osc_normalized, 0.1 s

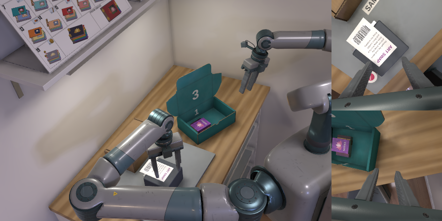R 616 -265 148, 12 23 -97, 10 -97 -22, 41. L 442 279 126, 1 0 -100, -24 -97 0, 75. Base. Camera -317 650 1161, 67 -35 -66, -53 -84 -9

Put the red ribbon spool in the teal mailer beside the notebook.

[0.000, 0.000, 0.000, 0.000, 0.000, 0.000, 0.37, -0.085, 0.124, 0.000, 0.000, -0.003, -0.042, -0.18, 0.000, 0.000, 0.000]
